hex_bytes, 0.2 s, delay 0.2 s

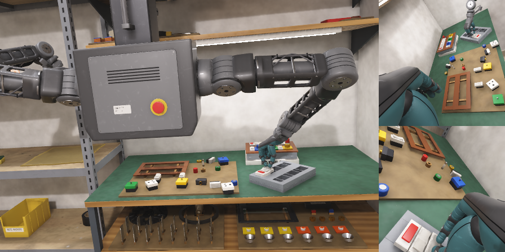R 300 467 1279, 0 100 -1, -64 1 77, 0, tips 16 34 123, 17 55 124, 6 44 73, -10 40 65. L -488 119 1311, -1 100 1, -92 0 -40, 96, tips 15 12 123, 21 -106 124, 4 -106 125, -13 -107 122. Base. Camera 538, -2 21 98, 100 8 0

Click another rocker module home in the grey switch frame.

81F7E8865800800800FFF80F8517EE80E7A77E38037FF7DD8007FE7E1800800800800800800000800800800800800800800800800800800800800800800
